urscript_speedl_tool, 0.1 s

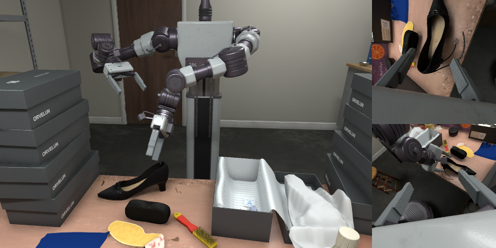R -218 237 1022, 56 56 -61, -73 -2 -68, 104. L -120 436 828, -25 78 -58, 11 62 78, 79. Camera 1298, 0 35 94, 100 0 0

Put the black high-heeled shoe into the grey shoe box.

speedl(in_tool([0.000, 0.000, 0.000, 0.00, 0.00, 0.00]), a=5) # right
rq_move(0) # right
speedl(in_tool([-0.001, -0.005, 0.113, 0.00, 0.00, 0.00]), a=5) # left
rq_move(61) # left
